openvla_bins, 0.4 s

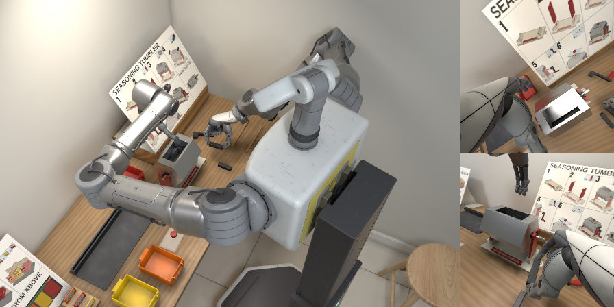R -56 -39 1767, -17 85 50, -94 -29 17, 35, tips 12 13 134, 16 81 135, 7 49 67, -11 47 60. L -236 -46 1595, 47 70 53, 77 -3 -64, 104, tips 6 35 118, 25 -136 118, 6 -136 118, -11 -137 114. Base. Camera 1499, 0 -60 -80

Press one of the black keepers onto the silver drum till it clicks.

65 97 99 101 129 156 49 128 128 128 128 128 128 128 128 128 128 128 128 128 128 128 128 128 128 255 128 128 128 128 128 128 128 128 128 128 128 128 128 128 128
